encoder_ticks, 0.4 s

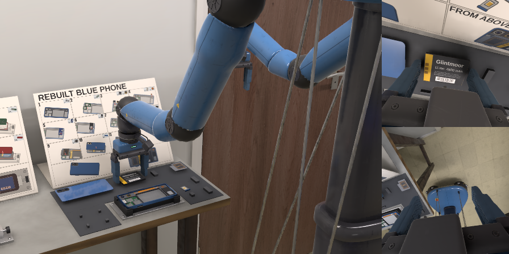R joints -15 42 72 0 -114 15, 634 -67 255, 0 0 -100, 0 -100 0, 94. L joints 12 22 63 0 -85 1, 555 314 22, 0 0 -100, 22 -98 0, 88. Torso joints 830. Base. Camera -828 669 764, 86 -35 -37, -36 -93 3
1878,2520,2870,2048,754,2218,94,2181,2301,2762,2048,1080,2061,88,830,0,0,2048

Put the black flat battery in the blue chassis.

1878,2520,2870,2048,754,2218,94,2181,2302,2761,2048,1080,2061,75,830,0,0,2048
